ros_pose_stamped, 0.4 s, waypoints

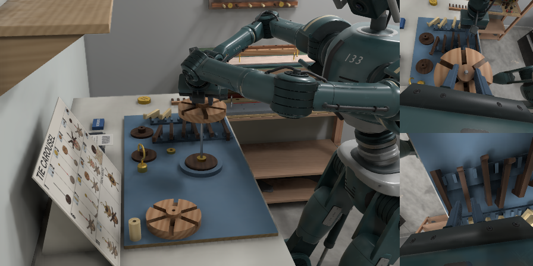R 361 -393 70, -1 -5 -100, 99 -10 0, 22. L 447 -166 231, -24 -64 -73, -94 35 0, 36. Base. Camera 759 1068 756, -22 -87 -44, -97 24 1
right_pose: {position: {x: 0.3611, y: -0.3927, z: 0.0699}, orientation: {x: 0.742, y: 0.670, z: -0.019, w: 0.015}}
right_gripper: {position: 0.0222}
left_pose: {position: {x: 0.4465, y: -0.1659, z: 0.2314}, orientation: {x: 0.530, y: -0.763, z: 0.211, w: 0.303}}
left_gripper: {position: 0.0364}
base: {forward: 0.0000, left: 0.0000, turn_left: 0.000}

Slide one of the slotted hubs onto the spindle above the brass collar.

right_pose: {position: {x: 0.3607, y: -0.3927, z: 0.0696}, orientation: {x: 0.742, y: 0.670, z: -0.019, w: 0.015}}
left_pose: {position: {x: 0.4459, y: -0.1653, z: 0.0854}, orientation: {x: 0.530, y: -0.763, z: 0.211, w: 0.303}}
left_gripper: {position: 0.0005}
base: {forward: -0.0003, left: -0.0002, turn_left: 0.000}
